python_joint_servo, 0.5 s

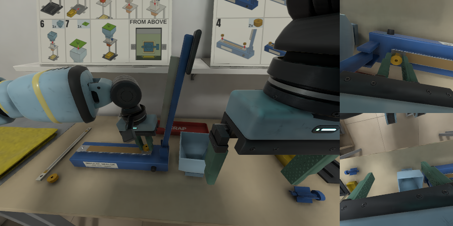R joints 156 35 -75 122 -53 102 -86, 346 -120 988, 0 0 -100, 0 100 0, 110. L joints 145 29 -100 100 107 -79 61, 526 83 837, 0 -13 -99, 14 98 -13, 25. Torso joints 233. Base. Camera 255 0 1152, 84 0 -54, 0 -100 0
right.servo_j([2.727, 0.606, -1.318, 2.130, -0.919, 1.774, -1.494])
right.gripper.move(0.110)
left.servo_j([2.523, 0.503, -1.741, 1.738, 1.871, -1.385, 1.059])
left.gripper.move(0.025)
torso.move(0.233)
base.move(0.000, 0.000, 0.000)

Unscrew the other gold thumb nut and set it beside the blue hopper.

left.servo_j([2.533, 0.539, -1.678, 1.797, 1.885, -1.421, 0.885])
left.gripper.move(0.000)
